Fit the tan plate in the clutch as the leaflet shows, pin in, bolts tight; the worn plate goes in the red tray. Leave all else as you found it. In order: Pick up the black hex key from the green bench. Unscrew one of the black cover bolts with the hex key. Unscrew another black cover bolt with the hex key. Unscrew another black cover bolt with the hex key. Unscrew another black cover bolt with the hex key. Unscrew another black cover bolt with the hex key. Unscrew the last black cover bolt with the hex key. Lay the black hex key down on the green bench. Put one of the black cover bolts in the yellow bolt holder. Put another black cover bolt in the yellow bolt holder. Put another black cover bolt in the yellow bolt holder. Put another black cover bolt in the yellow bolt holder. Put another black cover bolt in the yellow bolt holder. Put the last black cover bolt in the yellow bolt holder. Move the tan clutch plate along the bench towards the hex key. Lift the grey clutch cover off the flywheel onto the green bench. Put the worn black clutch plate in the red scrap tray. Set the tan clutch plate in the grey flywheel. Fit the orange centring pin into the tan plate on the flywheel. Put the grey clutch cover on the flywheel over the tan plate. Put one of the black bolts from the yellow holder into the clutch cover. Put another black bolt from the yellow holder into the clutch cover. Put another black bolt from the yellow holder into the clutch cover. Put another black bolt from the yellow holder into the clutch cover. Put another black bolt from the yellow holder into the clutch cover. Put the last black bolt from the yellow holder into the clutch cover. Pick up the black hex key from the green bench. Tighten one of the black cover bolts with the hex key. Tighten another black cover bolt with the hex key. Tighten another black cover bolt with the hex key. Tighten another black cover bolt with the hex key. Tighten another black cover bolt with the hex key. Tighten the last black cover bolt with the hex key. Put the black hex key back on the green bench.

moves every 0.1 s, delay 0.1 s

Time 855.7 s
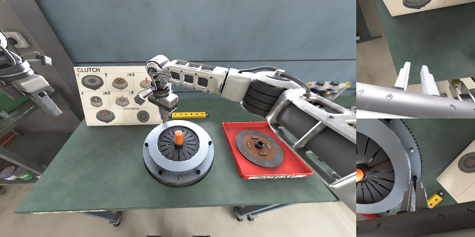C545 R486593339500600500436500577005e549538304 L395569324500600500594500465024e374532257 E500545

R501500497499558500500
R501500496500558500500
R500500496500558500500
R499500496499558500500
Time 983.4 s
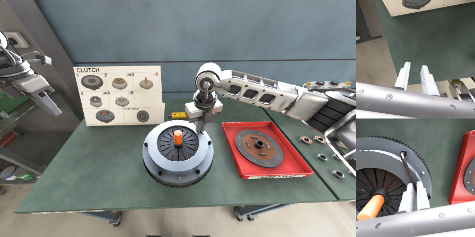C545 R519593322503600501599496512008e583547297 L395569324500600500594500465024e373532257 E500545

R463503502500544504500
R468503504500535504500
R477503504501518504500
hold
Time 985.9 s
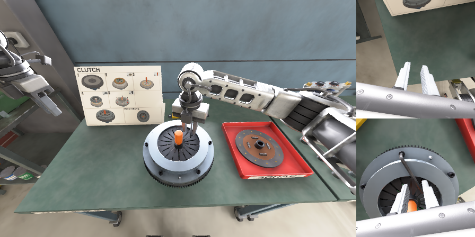C545 R512593322505600498591495460028e576548300 L395569323500600500594500465024e374532257 E500545

R492503509501480504500
R496502518502480503500
R501503528502486503500
R503503533502492502500
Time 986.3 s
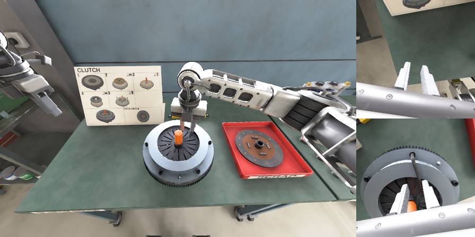C545 R510593328502600501599498483029e575547300 L395569324500600500594500465024e374532257 E500545

R503500531503497501500
R501501519
R499502508
R498502502
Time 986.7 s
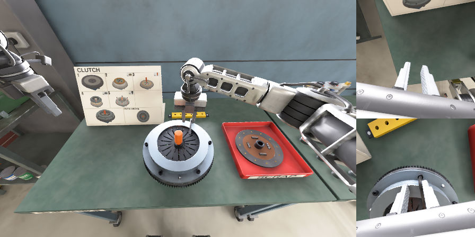C545 R512594337501600503599499488029e573546301 L395569324500600500594500465024e374532257 E500545

hold
hold
R498501500500500501471
hold
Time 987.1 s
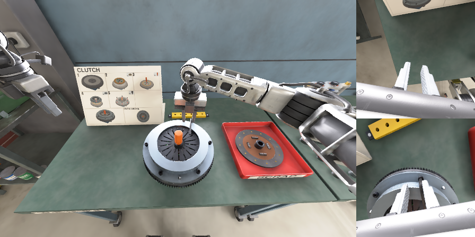C545 R512594338501600503599499488028e573546301 L395569324500600500594500465024e374532257 E500545

hold
R487501500501499502500
L496502501
hold
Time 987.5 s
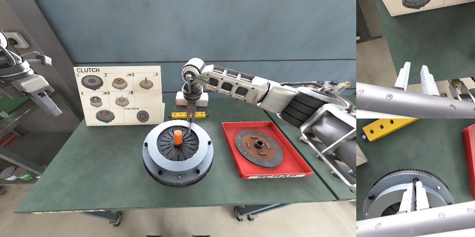C545 R514594338504600503599496486006e574546301 L395569324500600500594500465024e373532257 E500545

R487500500
R487497500
R487494500 L499501501
R487490500
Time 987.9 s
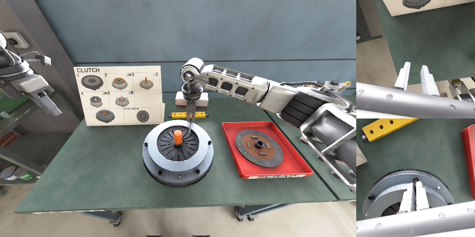C545 R514594337504600502599496486005e573545301 L395569324500600500594500465024e373532257 E500545

R487483500500493505500
R488473501499485505500
R486463499499473505500
R487467494499460503500
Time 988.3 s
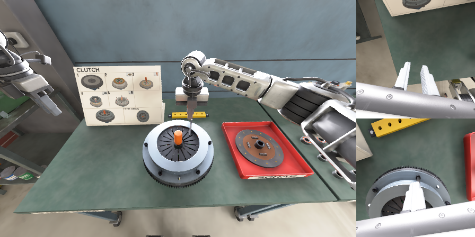C545 R511585338500600501600500508000e573541302 L395569324500600500594500465024e374532257 E500545

R491479492500455501500 L501501501
R494491494500471500500
hold
hold
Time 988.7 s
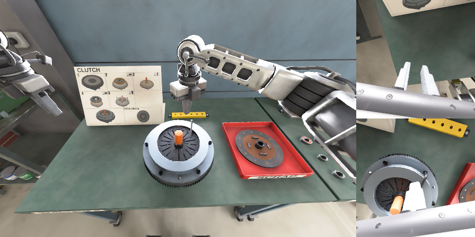C545 R509580335500600500588500548000e572538302 L395569324500600500594500465024e374532257 E500545

hold
R503504501500509500528
R507508502501519500500
R511512502501529500500
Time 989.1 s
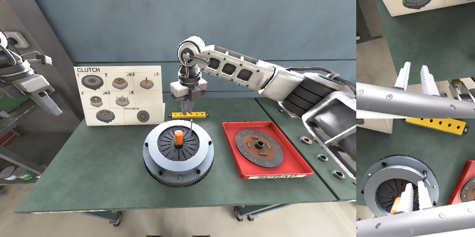C545 R510581336500600501594500535028e573539302 L395569324500600500594500465024e374532257 E500545

R513515503502536501500
R511519503502532500500
R509521502501524500500
R505519501500513500500
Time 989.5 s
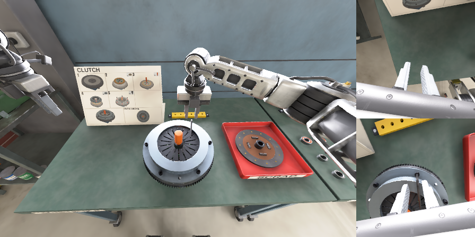C545 R515589337500600503600500490028e577544300 L395569324500600500594500465024e374532257 E500545

R502515501
R500508500
hold
hold
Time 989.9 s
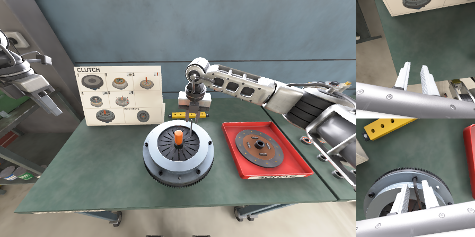C545 R515593337501600503599500487028e577546300 L395569324500600500594500465024e374532257 E500545

hold
R500500500500500500472
hold
hold
hold
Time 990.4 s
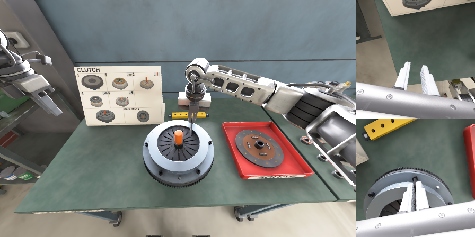C545 R515593337501600503599500487005e577546300 L395569324500600500594500465024e374532257 E500545

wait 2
R500499500
R500496500
R500493500
R500490500
R500488500499495500500
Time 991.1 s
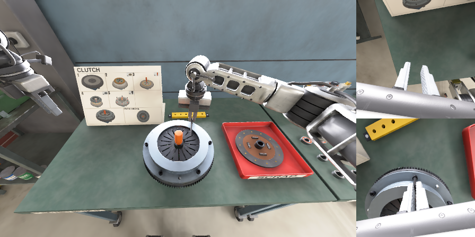C545 R515591337500600503599500487005e577545300 L395569324500600500594500465024e374532257 E500545

R501482501498487500500
R499476499498475500500
R494473495498462500500
R487479491499453500500
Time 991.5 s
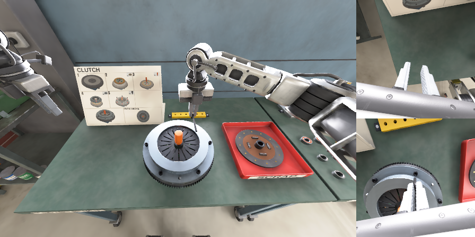C545 R515583336500600501599500515005e577541301 L395569324500600500594500465024e374532257 E500545

R481490488500448500500
R476499486500447500500
R474500486500447500500
R474500486500447500500
